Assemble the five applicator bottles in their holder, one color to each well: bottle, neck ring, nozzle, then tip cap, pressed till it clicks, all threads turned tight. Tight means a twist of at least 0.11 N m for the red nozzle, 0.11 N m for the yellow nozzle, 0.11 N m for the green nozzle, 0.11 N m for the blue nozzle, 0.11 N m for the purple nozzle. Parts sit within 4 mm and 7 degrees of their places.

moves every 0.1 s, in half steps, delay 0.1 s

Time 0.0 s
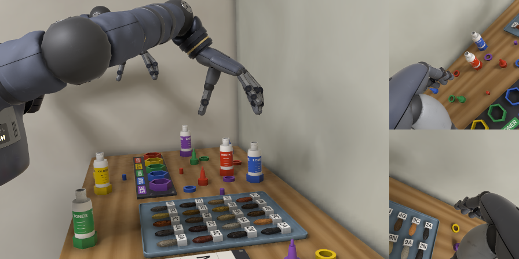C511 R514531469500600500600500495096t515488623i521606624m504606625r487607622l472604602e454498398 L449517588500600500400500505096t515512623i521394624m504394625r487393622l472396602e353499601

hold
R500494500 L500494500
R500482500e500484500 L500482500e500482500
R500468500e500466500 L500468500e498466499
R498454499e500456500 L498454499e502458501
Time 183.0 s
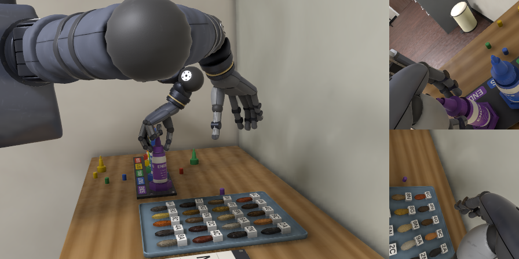C511 R513541466500600500558500581096t515488623i521606624m504606625r487607622l472604602e483496367 L468567545500600500598500520033t514477624i524430625m506428625r490458556l478458551e426497578

L499498502500396500500m500499500r500501504l501502506e449510549
L497498501498394499500i500499500r500499505l501501504
L499498502498394499500r500500505l500500502e431498557
Re500498500 L500500500498392499500r500501505l500500502
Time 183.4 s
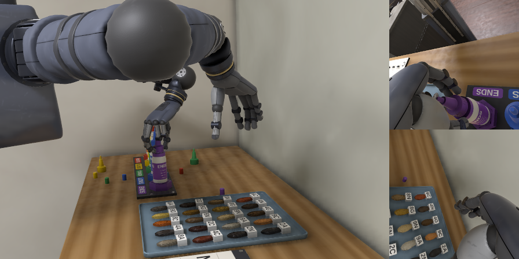C511 R513541466500600500558500581096t515488623i521606624m504606625r487607622l472604602e483497367 L467567545500600501555500583036t515479624i524428625m506427625r490459563l478460556e414499589

L500498500500392500500
L498498499500392500500
L498500499499394497500l500500502
L498498499499398497500e432458527
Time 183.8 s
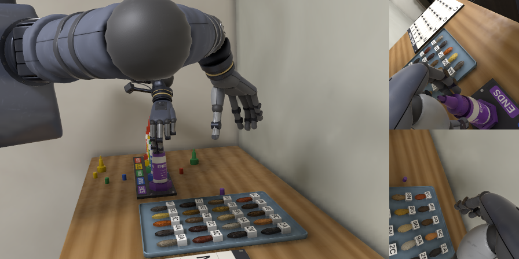C511 R513541466500600500558500581096t515488623i521606624m504606625r487607622l472604602e483496367 L467566545499600501479499598037t515479624i524428625m506427625r490460566l478460558e397496599

L498498499499414497500l501500501
L501498498501430498500
L501500496500440500500l501501501e500426489
L501500498500446500500
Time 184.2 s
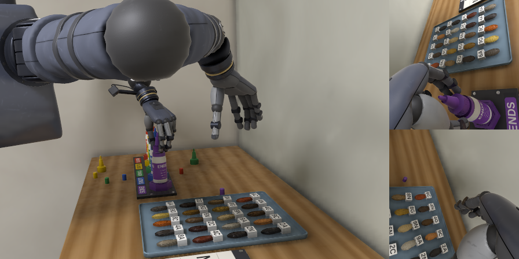C511 R513541466500600500558500581096t515488623i521606624m504606625r487607622l472604602e483496367 L467566545500600501430499571037t515479624i524427625m506427625r490460566l479461559e391482599

L500500500500456500500
L498498499498464499500
L496498499497468501500e502486494
L498500499499468502500
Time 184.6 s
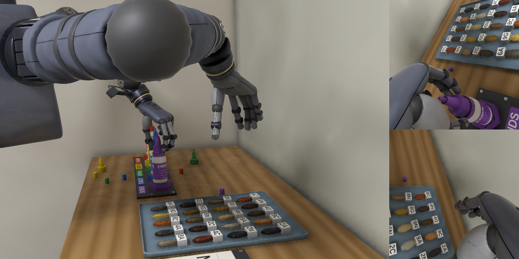C511 R513541465500600500558500581096t515488623i521606624m504606625r487607622l472604602e483496367 L467566545500600500413500549037t515479624i524427625m506427625r490460566l479461560e395470595

L501502503500466500500e474562529
L501500503501464498500e472570528
L500500500500444500500e477588525
L500498500502420501500
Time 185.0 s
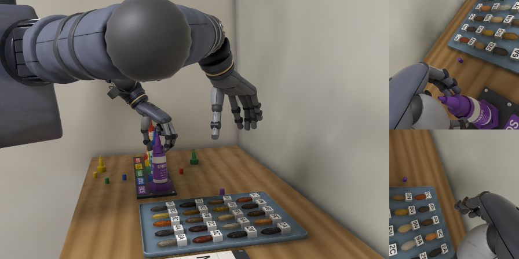C511 R513541466500600500558500581096t515488623i521606624m504606625r487607622l472604602e483496367 L467566545499600500402499520037t515479624i524427625m506427625r490460566l479461560e389485600

L502498501502404501500
L504498500501396498500
L503500499501392498500e585532464
L501502498500392500500e596520451
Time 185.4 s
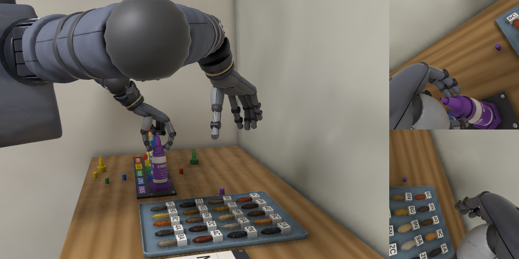C511 R513541466500600500558500581096t515488623i521606624m504606625r487607622l472604602e483496367 L467566545500600499415500447037t515479624i524427625m506427625r490460566l479461560e401496597

L501500498502400501500e592512446
L499500497501412503500
L499500497501428503500e557506458
L498502499501444503500e546480464
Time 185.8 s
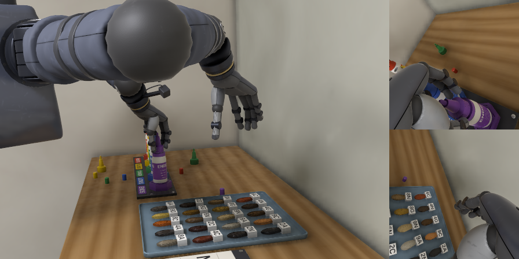C511 R513541466500600500558500581096t515488623i521606624m504606625r487607622l472604602e483497367 L468566545501600499465500406037t515479624i524427625m506427625r490460566l479461560e416499587

Re500496500 L499500502502464501500e529472475
hold
L498500499
hold
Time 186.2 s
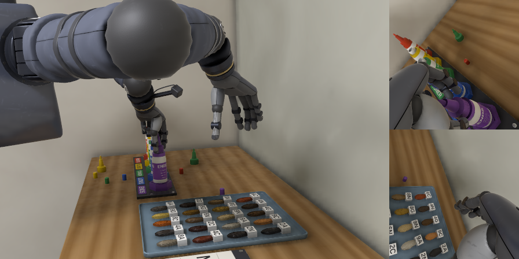C511 R513541466500600500558500581096t515488623i521606624m504606625r487607622l472604602e483496367 L467566545500600500481500402037t515479624i524427625m506427625r490460566l479461560e420496584

hold
hold
hold
L501500498
hold
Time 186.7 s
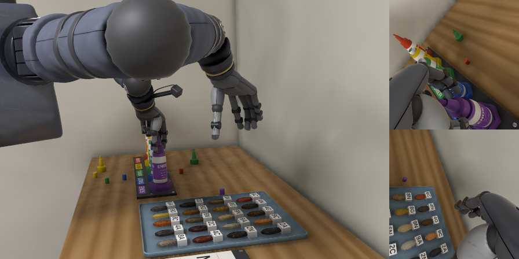C511 R513541466500600500558500581096t515488623i521606624m504606625r487607622l472604602e483496367 L467566545500600500480500402037t515479624i524427625m506427625r490460566l479461560e420496584

hold
Lt500499500
Lt500495500i500505500m500504500
hold
Lt500495500m500504500
Lt500495500i500505500m500504500
